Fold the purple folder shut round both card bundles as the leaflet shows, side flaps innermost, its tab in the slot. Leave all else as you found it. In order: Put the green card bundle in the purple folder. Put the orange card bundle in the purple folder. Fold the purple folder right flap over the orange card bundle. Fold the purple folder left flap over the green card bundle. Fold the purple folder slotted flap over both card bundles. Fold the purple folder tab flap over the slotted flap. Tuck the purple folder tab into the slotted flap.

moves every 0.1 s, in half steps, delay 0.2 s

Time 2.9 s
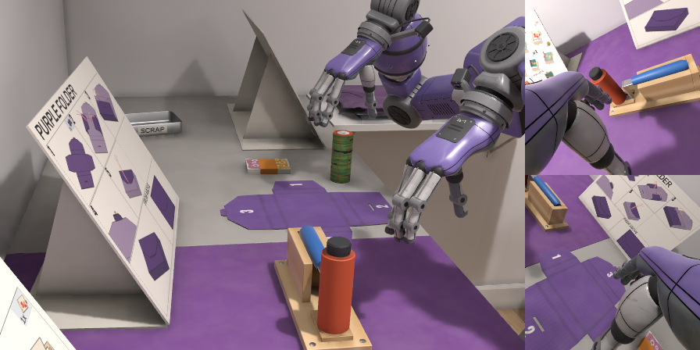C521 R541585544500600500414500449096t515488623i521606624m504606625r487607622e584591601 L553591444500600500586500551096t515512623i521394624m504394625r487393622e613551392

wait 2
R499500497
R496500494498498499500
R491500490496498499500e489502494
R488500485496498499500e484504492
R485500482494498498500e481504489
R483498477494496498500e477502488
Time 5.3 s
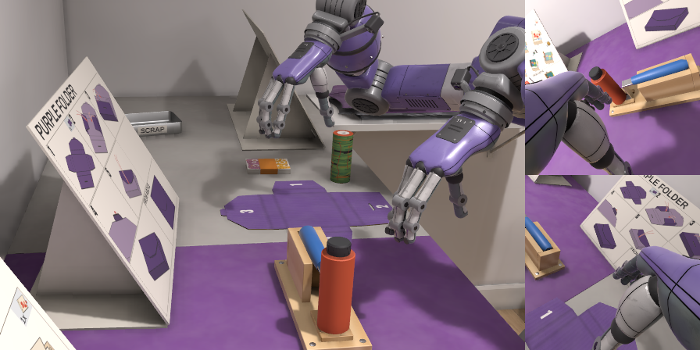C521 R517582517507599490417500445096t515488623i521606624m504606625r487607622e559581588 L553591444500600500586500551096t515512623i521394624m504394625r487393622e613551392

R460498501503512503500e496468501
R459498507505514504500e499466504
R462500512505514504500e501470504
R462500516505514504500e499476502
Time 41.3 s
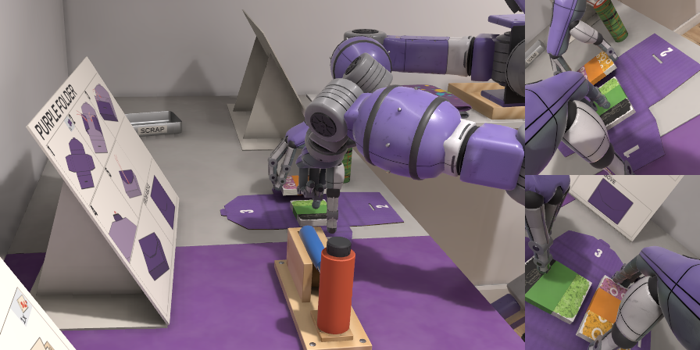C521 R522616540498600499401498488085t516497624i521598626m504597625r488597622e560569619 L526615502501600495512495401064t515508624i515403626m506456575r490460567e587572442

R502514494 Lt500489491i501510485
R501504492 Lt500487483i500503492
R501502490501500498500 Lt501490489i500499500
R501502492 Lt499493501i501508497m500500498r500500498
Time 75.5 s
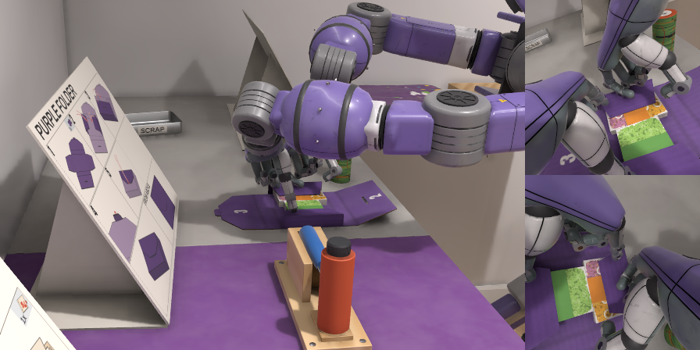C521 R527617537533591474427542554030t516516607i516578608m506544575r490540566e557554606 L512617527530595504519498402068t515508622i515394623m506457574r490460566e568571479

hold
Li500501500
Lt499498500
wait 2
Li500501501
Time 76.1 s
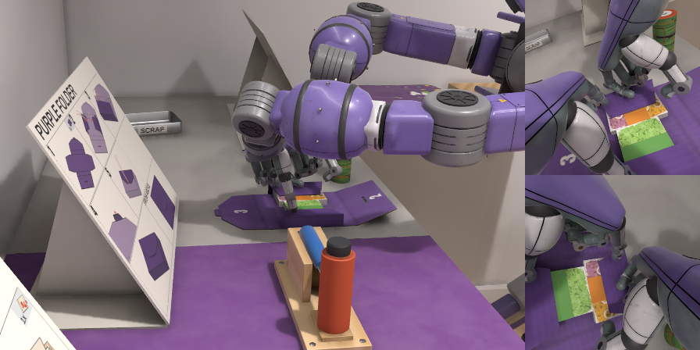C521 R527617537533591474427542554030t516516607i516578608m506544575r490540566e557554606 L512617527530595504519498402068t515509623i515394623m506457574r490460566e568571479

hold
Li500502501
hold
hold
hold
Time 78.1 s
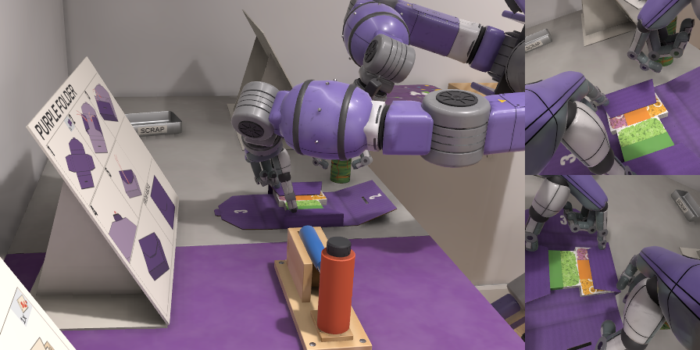C521 R540610540512599490415516550030t516516607i516578607m506544575r490540566e559544606 L512617527530595504519498402068t516509623i516394624m506457574r490460566e568571479

R546508497517488529500e501480439 Li499502501
R541514498517488529500e500486434
R537524498515486529500e499500430
R527544497512488526500
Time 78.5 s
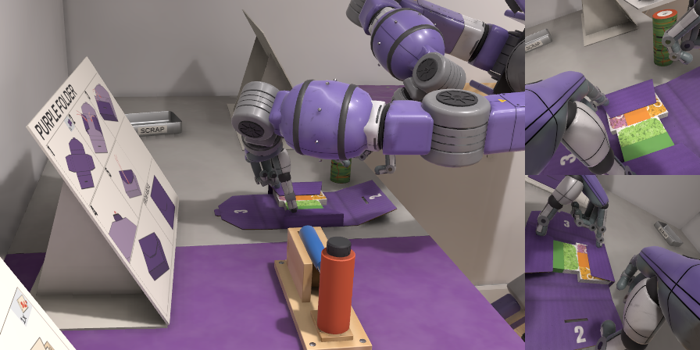C521 R549611540491600503409490541030t516516607i516578607m506544575r490540566e559540596 L512617527530595504519498402068t516509623i515394624m506457574r490460566e568571479

R518560498509490522500
R507546498506494513500
Li499500500
R499502502500500500500
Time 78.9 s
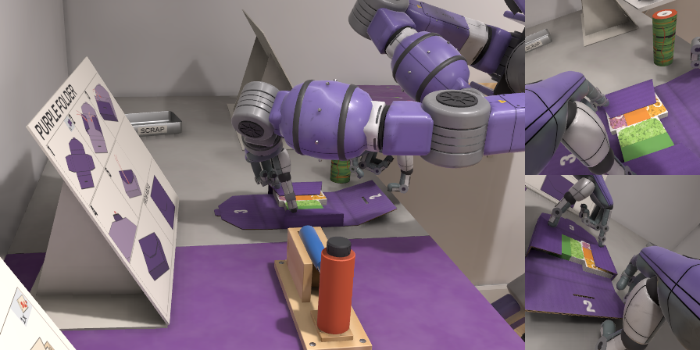C521 R554618540471595510410469532030t516516607i516578607m506544575r490540566e558544582 L512617527530595504519498402068t516509623i515395624m506457574r490460566e568571479

hold
hold
hold
hold
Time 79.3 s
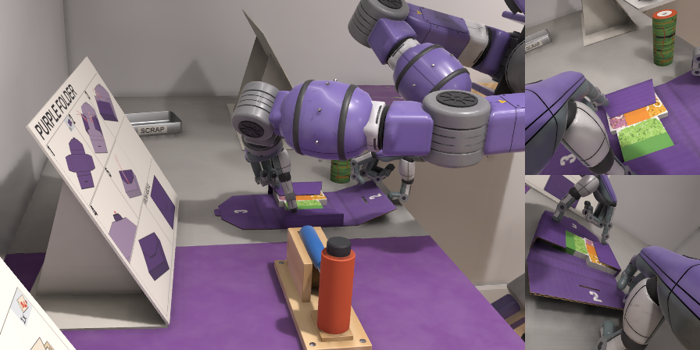C521 R555621540469594510410467530030t516516607i516578607m506544575r490540566e558546580 L512617527530595504519498402068t516508623i515395624m506457574r490460566e568571479

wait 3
Li499500500
Li499500500
Li500501500
Li500501500
Li500501500
hold
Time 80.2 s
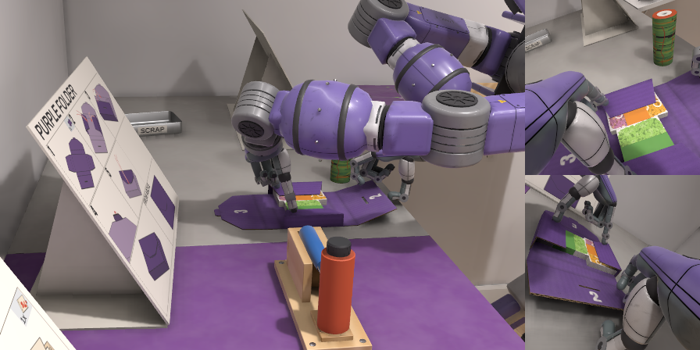C521 R555621540469594511410467530030t516516607i516578607m506544575r490540566e558545580 L512617527530595504519498402068t516508623i515394624m506457574r490460566e568571479

hold
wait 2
Li500502501
hold
Li500504501
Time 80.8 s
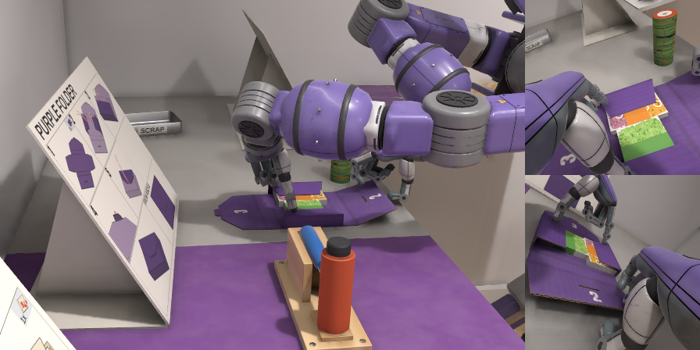C521 R555621540469594511410467530030t516516607i516578607m506544575r490540566e558546580 L512617527530595504519498402068t516509623i515394623m506457574r490460566e568571479

Li500504501
Li500505501
Li500506502
Li500507502
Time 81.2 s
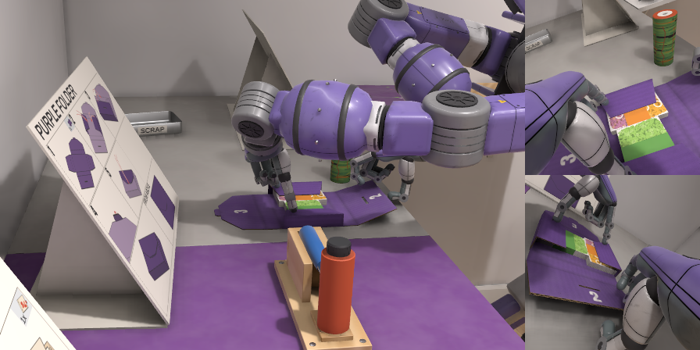C521 R555621540469595511410467530030t516516607i516578607m506544575r490540566e558546580 L512617527530595504519499402068t516509623i515394623m506457574r490460566e568571479

L501508498i500508502
Li500509502
Li500510502
Li500510502
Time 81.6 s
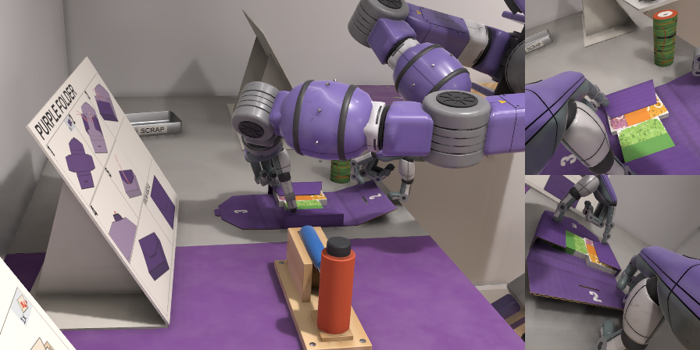C521 R555621540469595511410467530030t516516607i516578607m506544575r490540566e558546580 L512617527530595505519499402067t516508623i515396624m506457574r490460566e568571479

Li500510502
Li500510502
hold
hold
Li499507502
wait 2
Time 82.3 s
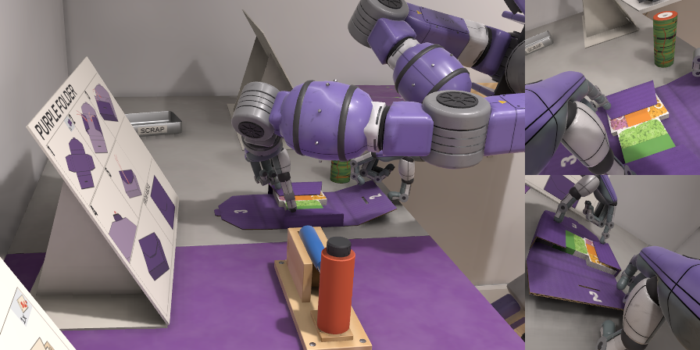C521 R555621540469595511410467530030t516516607i516578607m506544575r490540566e558546580 L512617527530595506519500402063t515507623i516402625m506457574r490460566e568572479

Lt500499500
Li499506501
Lt501500500i499505500
hold
Li499504501
Li499505501
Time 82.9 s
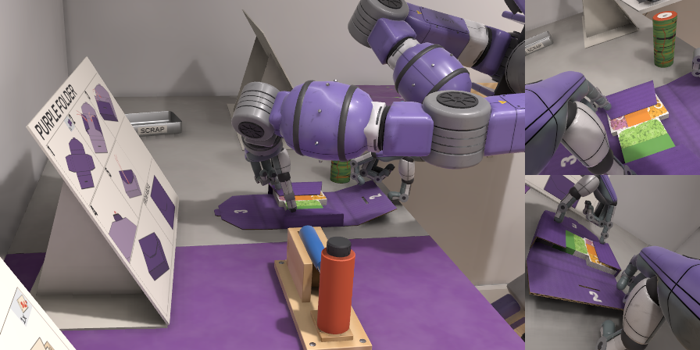C521 R555621540469594511410467530030t516516607i516578607m506544575r490540566e558546580 L512617527530595506519500402062t515507623i516402626m506457574r490460566e568572479

Lt501500500
hold
Lt502500500
hold
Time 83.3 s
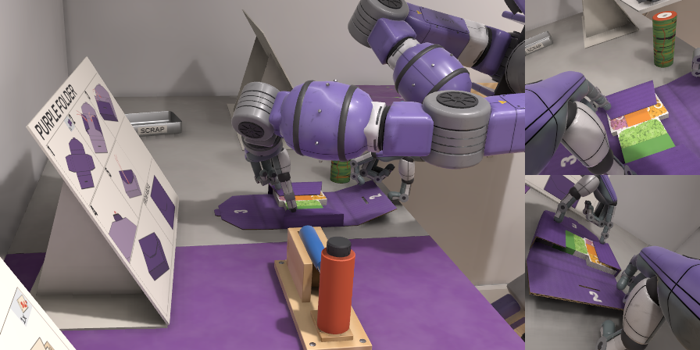C521 R555621540469594511410467530030t516516607i516578607m506544575r490540566e558546580 L512617527530595506519500402063t516507623i515402626m506457574r490460566e568572479

hold
Li499506501
hold
Lt501500500
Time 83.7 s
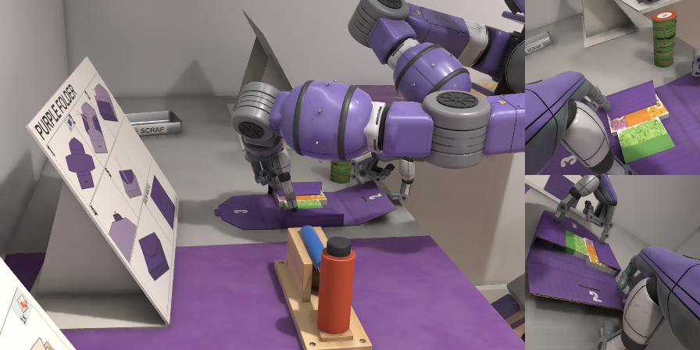C521 R555621540469594511410467530030t516516607i516578607m506544575r490540566e558546580 L512617527530595506519500402063t517507623i515402626m506457574r490460566e568572479

hold
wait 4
Lt501500500
hold
hold
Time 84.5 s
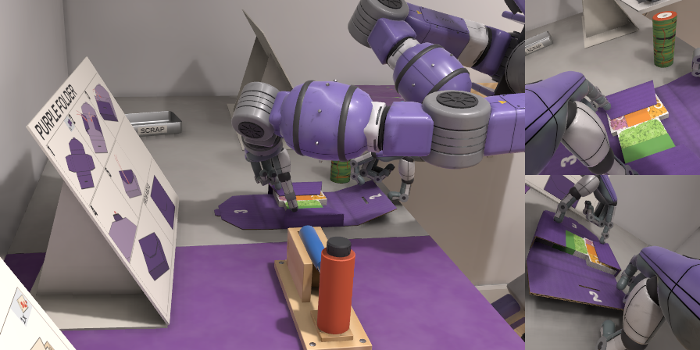C521 R555621540469594511410467530030t516516607i516578607m506544575r490540566e558546580 L512617527530595506519500402063t518508623i515402626m506457574r490460566e568572479

hold
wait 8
R494508498
R490514499
R484512497
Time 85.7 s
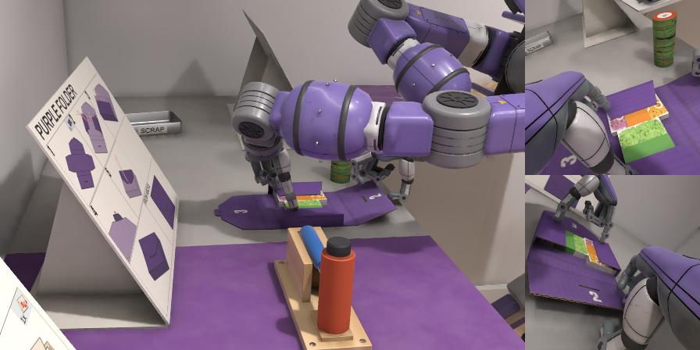C521 R555621540469594510410467530030t516516607i516578607m506544575r490540566e558546580 L512617527530595506519500402063t518508623i515402626m506457574r490460566e568572479

R480502497501500504500
R484494497504500512500
R488488498506500519500
R485478501506502519500
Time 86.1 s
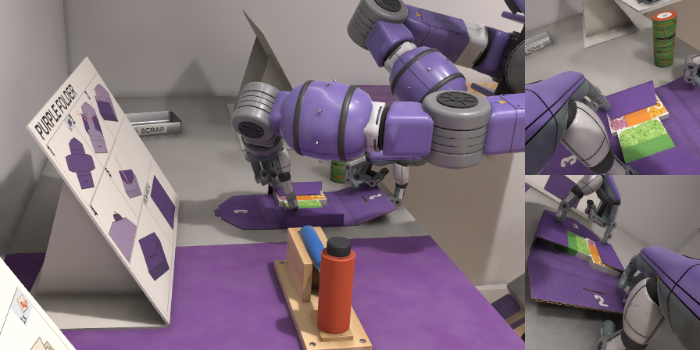C521 R551622539467594511411465530030t516516607i516578607m506544575r490540566e557547580 L512617527530595506519500402063t518508623i515402626m506457574r490460566e568572479

R478470507505506515500e507478492
R476464507504512508500
R479460505501520503500
R478460503500524500500
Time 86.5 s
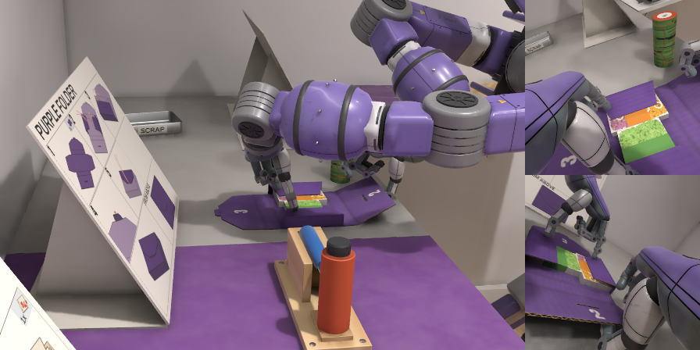C521 R548617540457589516417454531030t516516607i516578607m506544575r490540566e559545576 L512616527530595506519500402063t518508623i515403626m506457574r490460566e568571479

R474464501500524500500e508478501 Li500506501
R468468499502520501500
R465470498502514501500
R459472496500508500500t500501500
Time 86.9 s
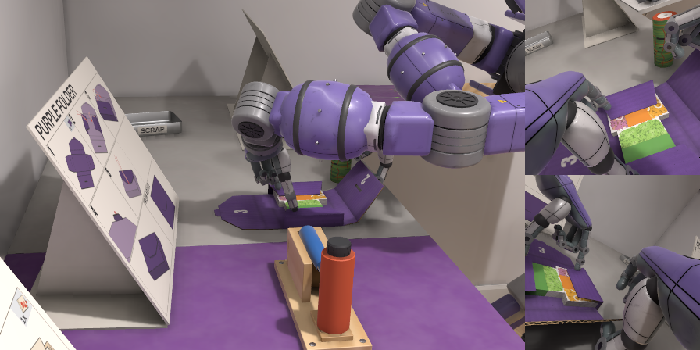C521 R543609541460589523423453544030t516516607i516578607m506544575r490540566e560540578 L512616527530595506519500402063t518508623i515403626m506457574r490460566e568571479

R455476497
R449482501
R444488508
R442500513497500497500e498494529
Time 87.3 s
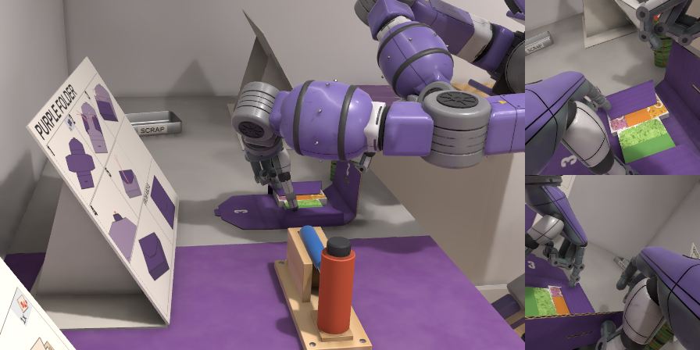C521 R534604540461589526425453548030t516516607i516578607m506544575r490540566e561537579 L512616527530595506519500402063t518508623i516403626m506457574r490460566e568572479

R444510514493500491500
R449518514490500486500
R457526512488500485500
R469530510489500483500 Li499506501
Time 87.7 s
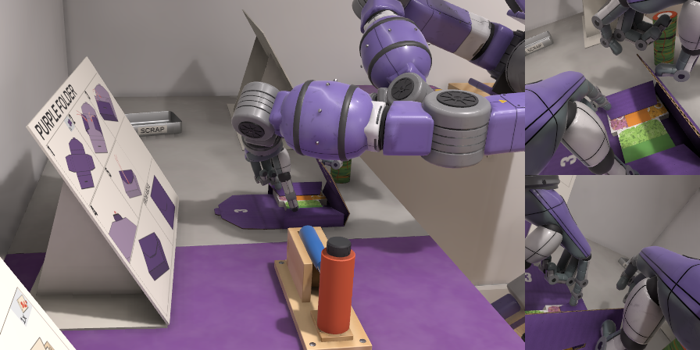C521 R523604543465591523424458549029t516516607i516578607m506544575r490540566e560537585 L512616527530595506519500402063t518508623i516403626m506457574r490460566e568571479

R478532507488500481500
R486532504487500483500
R490532503488500485500
R494520500t500499500
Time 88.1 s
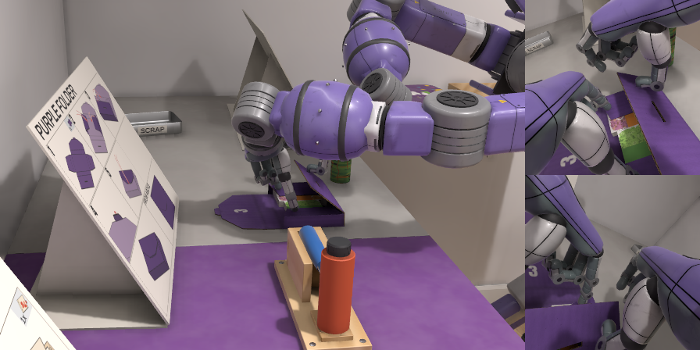C521 R518610544477596515419473552029t516517607i516578607m506544575r490540566e559541591 L512616527530595506519500402063t518508623i515403626m506457574r490460566e568571479

R498510499498500495500
hold
R500502500500500500500
Rt500499500
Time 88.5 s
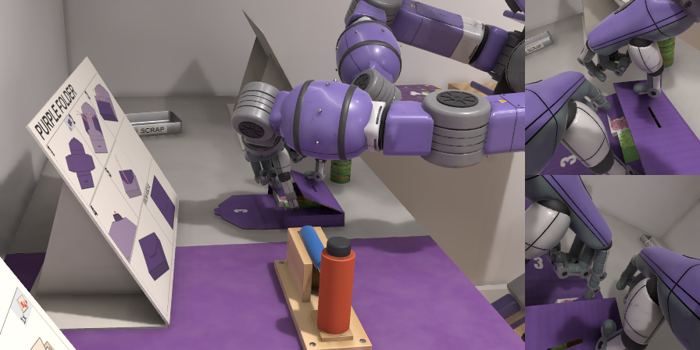C521 R517614544483598511418480553029t516517607i516578607m506544575r490540566e558544594 L512616527530595506519500402063t518508623i515403626m506457574r490460566e568571479

hold
hold
hold
Rt500498500
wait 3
R498502499 Lt499499500
Re502492494
hold
Rt500500499
hold
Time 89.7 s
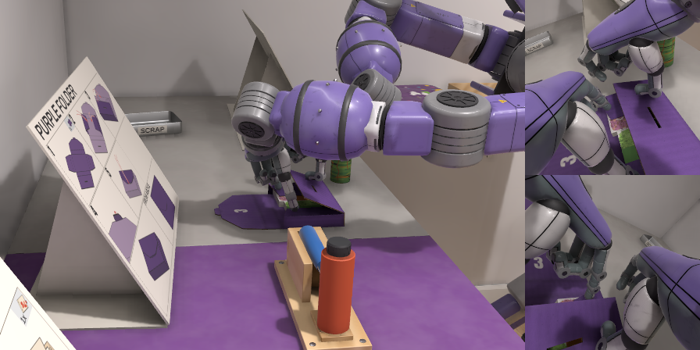C521 R517614544483598511418480553030t516515607i516578607m506544575r490540566e558543594 L512616527530595506519500402063t518508622i515403626m506457574r490460566e568571479

Lt500500501
hold
hold
Lt499500500
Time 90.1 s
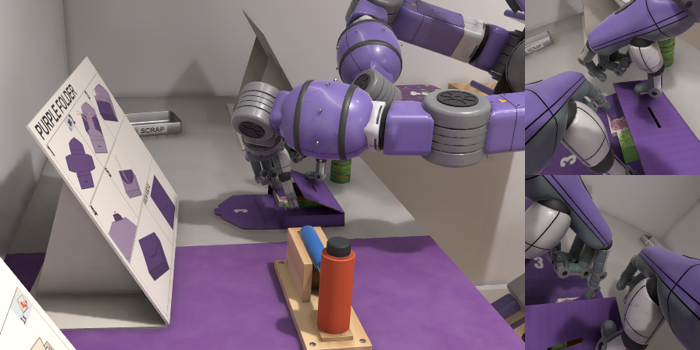C521 R517614544483598511418480553030t516516607i516578607m506544575r490540566e558542594 L512616527530595506519500402063t518508623i515403626m506457574r490460566e568571479

Rt501500500 Lt499501499
hold
Lt499500500
hold
Li500505501
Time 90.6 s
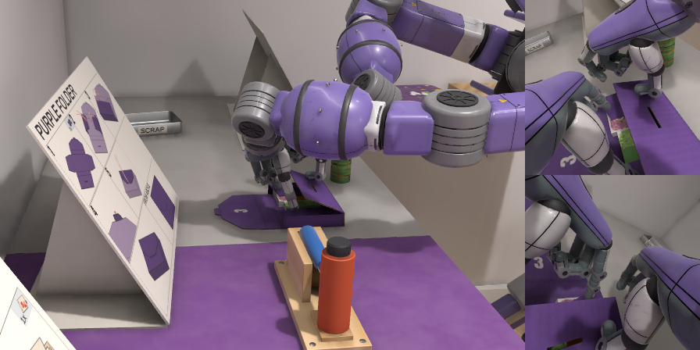C521 R517614544483598511418479553030t516516607i516578607m506544575r490540566e558542594 L512616527530595506519500402063t518508623i515403626m506457574r490460566e568571479

hold
hold
Lt499501499
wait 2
Lt501501500
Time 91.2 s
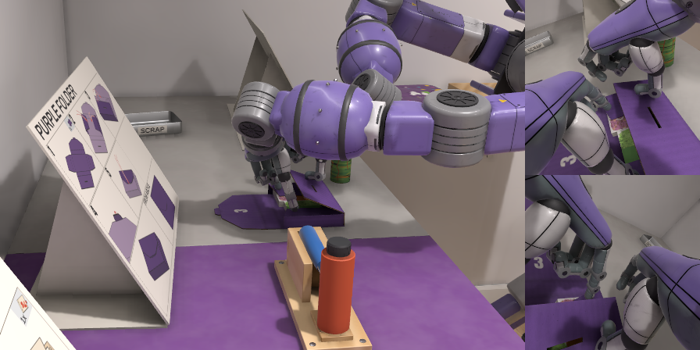C521 R517614544483598511418479553030t516516607i516578607m506544575r490540566e558542594 L512616527530595506519500402063t518508623i515403626m506457574r490460566e568571479

hold
hold
Lt499500500
hold
Lt499500500
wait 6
Rt500499500
hold
hold
hold
R499506502495504502500 Li499504501
R501510503488510504500
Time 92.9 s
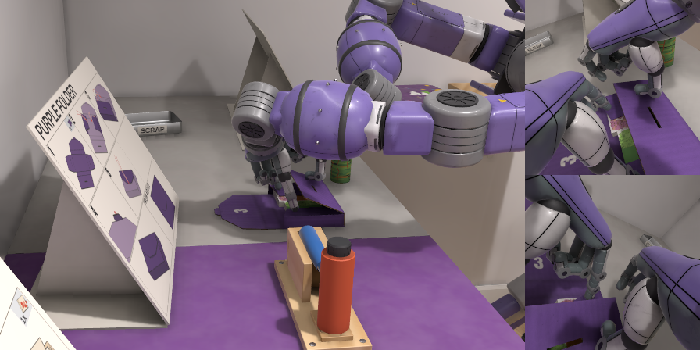C521 R517614544483598511418479553030t516516607i516578607m506544575r490540566e558542594 L512616527530595506519500402063t519508623i516403626m506457574r490460566e568571479

R501514503483512505500t501500500
R501514504483512507500
R501516504480514510500 Lt499500500i500503500
R501518503476514513500 L499504496
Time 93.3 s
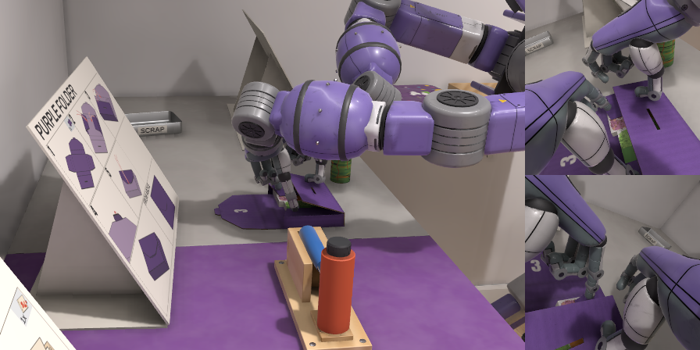C521 R517615544480598503422482560030t516516607i516578607m506544575r490540566e558544596 L512616527530595506519500402063t519508623i515403626m506457574r490460566e568571479

R503518503478512514500 L493478483500508500500i500502500
R503516503481508512500t500499500 L489450464501514504500
R504510501487504508500 L498452440499512508500t498502500i499498500
L510476417498504512500t498504500i500492498
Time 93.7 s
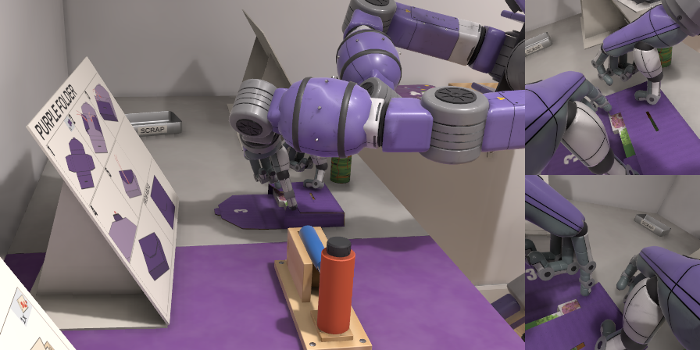C521 R517618545472595490429486569029t516517607i516578607m506544575r490540566e557548600 L511614525530595505516500401062t518508623i515405626m506457574r490460566e568570480

Rt499499500 L519494405497500514500i500491498e535498383
Rt498498500 L524500409498500516500i500493498e542498388
L542504434498500518500t499501500
Rt499497500 L563510461497500520500
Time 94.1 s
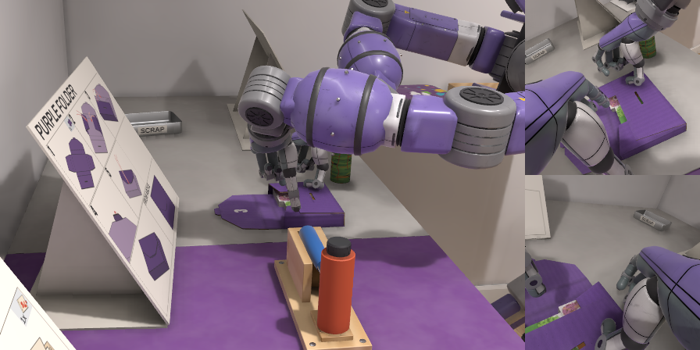C521 R518618544469594486430488571028t516518607i516578607m506544575r490540566e557549602 L513609508521598502513500401071t516512623i515396624m506457574r490460566e571567467

Rt499496500 L583512481495500521500
L591514494495500521500
L571518502497502516500e560502439
L533520503500502506500
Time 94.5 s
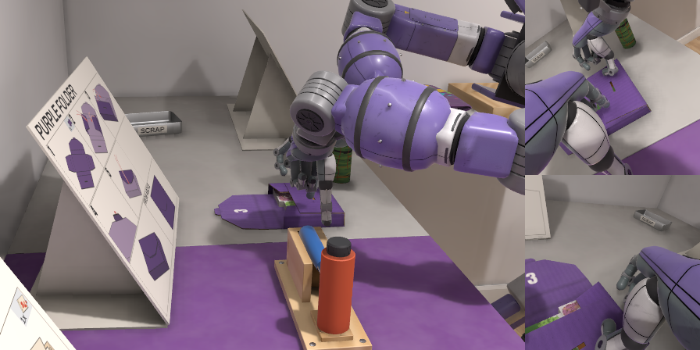C521 R518618545469594486431488571028t516517607i516578607m506544575r490540566e557549602 L526611500505600499513498401070t515513623i515398625m506457574r490460566e585569444

Rt498496500 L506520502
L500524500
R500508500t498496500 L500516500
Rt499496500 L498508499500500500500i500496499
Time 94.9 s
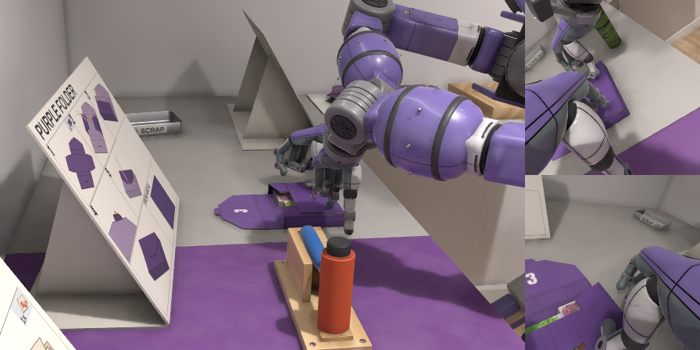C521 R518618545469594486431488571029t516517607i516578607m506544575r490540566e557549602 L533615501500600498512498401070t515513623i515398625m506457574r490460566e593570436

Rt499495500
Li500496499
L499506502i500497499
Li500497499
hold
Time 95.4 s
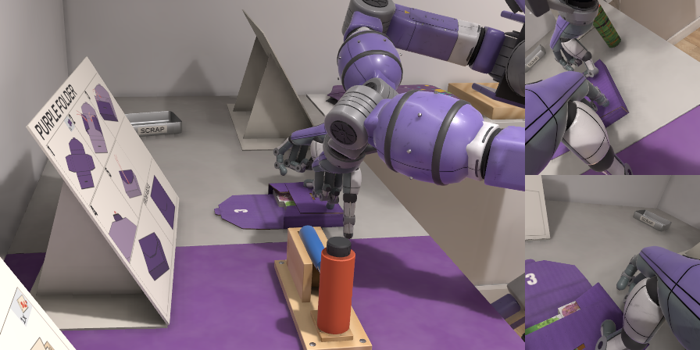C521 R518618545469594486431488571029t516516607i516578607m506544575r490540566e557549602 L533616500500600499512499401072t515513623i515395624m506457574r490460566e593571436

hold
Li500496498
Rt498495499
hold
hold
Li500495498
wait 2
Li500495498
hold
Li500495498
Li500495498
Rt499495498
hold
R500504500t500502499i500496500
R500494500t501509499i501490500
R490478499504498499500t501511499i501489500e503484497
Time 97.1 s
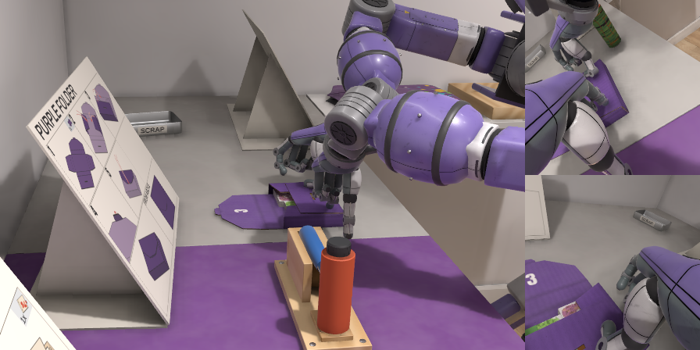C521 R517618545469594486431488571030t516516607i516578607m506544575r490540566e557549602 L533616500500600499512499401072t515513623i515394623m506457574r490460566e593571436

R462462495507490492500t500501500i500499500m500500499e506474500
R440464489508482484500t500502499i500498499m500500497r500500498e506476496
R438478484509476480500t500497500i500497500m500499500r499500500 Li501498499
R442492477511472476500t501502500m500500501r500500501
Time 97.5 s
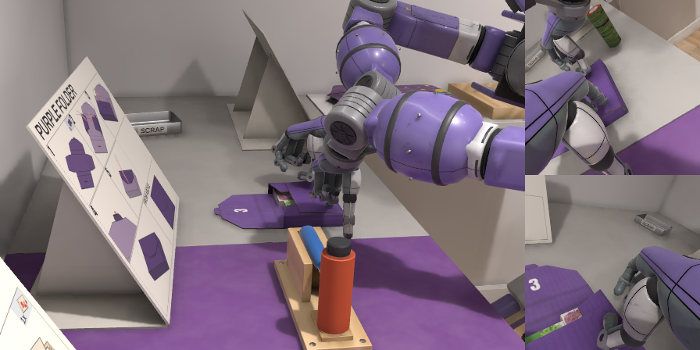C521 R515614544472595488428488569017t516524606i517568607m506544574r490540566e558546602 L533616500500600499512499401073t515513623i515393623m506457574r490460566e593570436

R445500474513470475500t501504501r500500501 Li501499499
R443506476511472474500t501504500
R435512475509474475500t500500499i500499500
R428528476506476477500t500502499i501496499m500500499r500500498
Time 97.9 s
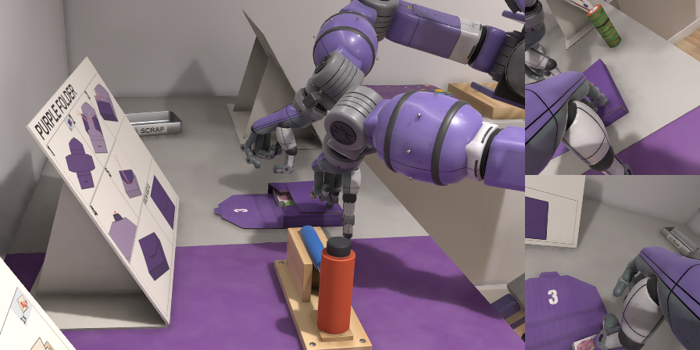C521 R503612540491599492415497553015t517525606i517566608m506543574r490540566e557546598 L532616501500600499512499401072t515513623i515394623m506457574r490460566e593571436

R432558482500486481500t500501500i500499500m500500501r500500499
R448568490498496489500t500503500i500498499m500500499e495556447 Li500498499
R473544497498500495500t500500501i499502501m500500501r500500501e498532470
Re500506489
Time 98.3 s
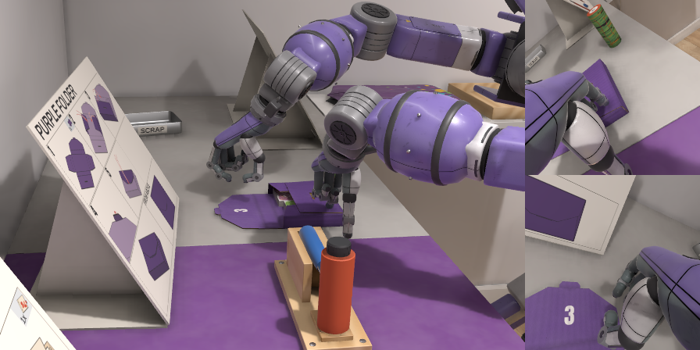C521 R490618536509599496409510540011t517528606i518564607m506544574r490540565e555555586 L532616501500600499512499401072t515513623i515394624m506457574r490460566e593571436

hold
Ri500501500
R498502499
hold
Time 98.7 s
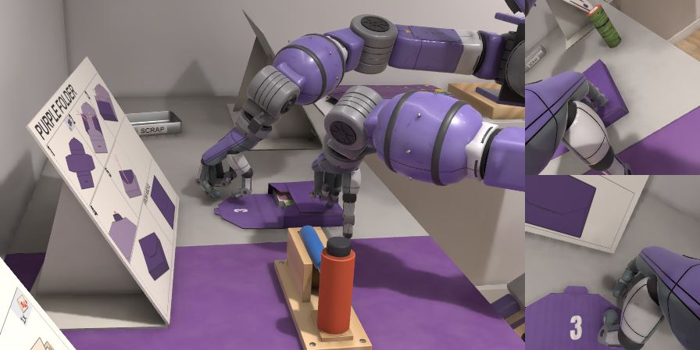C521 R487623535512599495409513539011t517528607i517565608m506544575r490540566e555558582 L533616501500600499512499401072t515513623i515395624m506457574r490460566e593571436

hold
Li500497498
hold
hold
Li500496498
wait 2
R503510499500496500500 Li501496497
R505518498499494502500
R508514496
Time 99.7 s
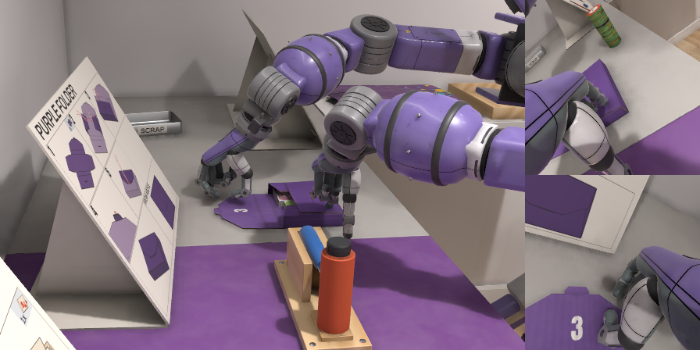C521 R486623535511599495409512539012t517528607i517566608m506544575r490540566e555559582 L533616501500600499512499401073t515513623i515394623m506457574r490460566e593571436

R511506493 Li500495497
R513502492 Li500495497
R515502493499500497500
R510500497495500485500
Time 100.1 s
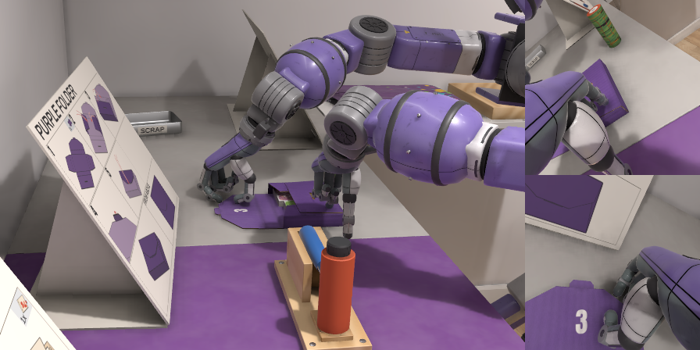C521 R488625534510599495408512537012t517528607i518566608m506544575r490540566e555559584 L532616501500600499512499401073t515513623i515393623m506457574r490460566e593571436

R503498499489500471500
R498496499486500463500i500496499
R499492497486500463500i500496499
R501492498488498468500i500495499
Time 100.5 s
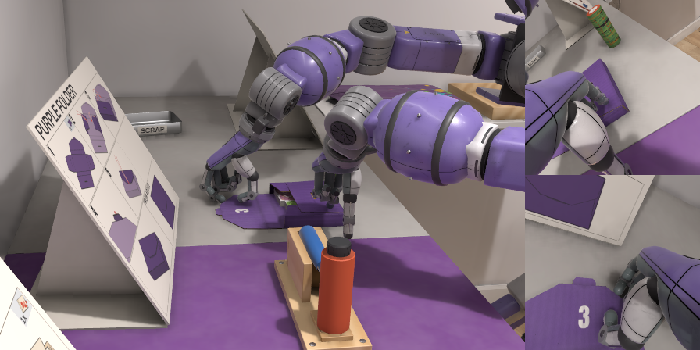C521 R489624534520598491409521537013t517528607i517569608m506544575r490540566e555560583 L533616501500600499512499401073t515513623i516393623m506457574r490460566e593571436

R501492498490498475500i501495499 Li499495497
R505490498493500483500i501494499
R510486497i501495498
R511480498
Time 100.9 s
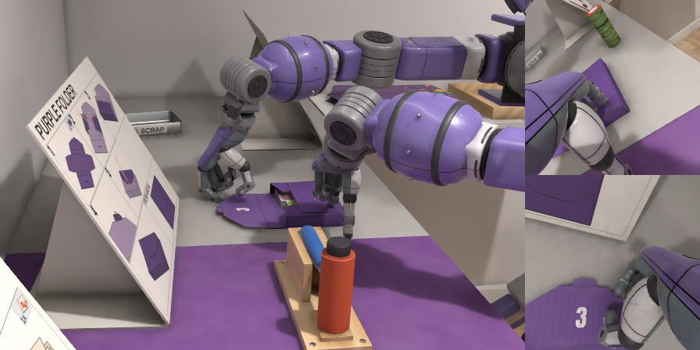C521 R490622534541590483417544533013t517528607i517568608m506544575r490540566e557565571 L533616501500600499512499401073t515513623i516392623m506457574r490460566e593571436

R511474500i500496499
R513474498 Li498497497
R516472497
R522470499
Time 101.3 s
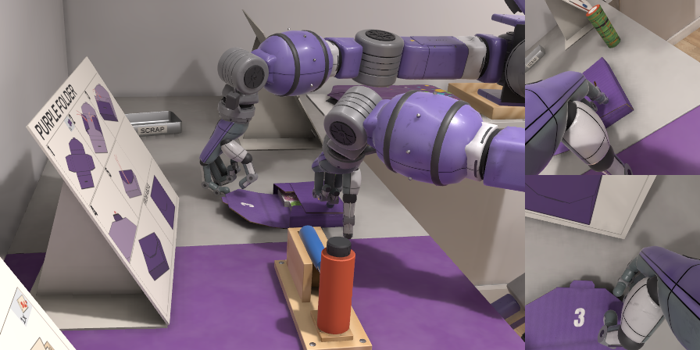C521 R491618534543588482418547533012t517528607i517565607m506544575r490540566e557563572 L533616501500600499512499401074t515513623i516392623m506457574r490460566e593571436

R523470500 Li497497498
R527470501
R533470503i500498499e499470544
R521478501501494503500e502476530 Li499498498
